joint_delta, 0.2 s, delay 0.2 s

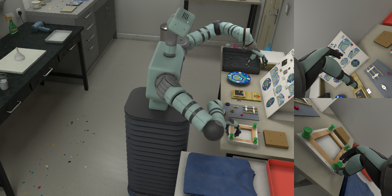R joints 67 57 -86 133 53 -101 131, 407 -150 905, 8 -5 -100, 100 -1 8, 27, tips 13 20 105, 18 59 106, 4 59 105. L joints 90 67 -59 111 104 -103 97, 512 176 1166, 0 0 -100, -100 0 0, 81, tips 13 10 103, 18 -89 104, 3 -90 105. Torso joints 285. Base. Camera 193 -1427 2005, -16 80 -58, 98 20 0

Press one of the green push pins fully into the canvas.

R538519514526556484506501t500499500i500501500m500501500 B500500500
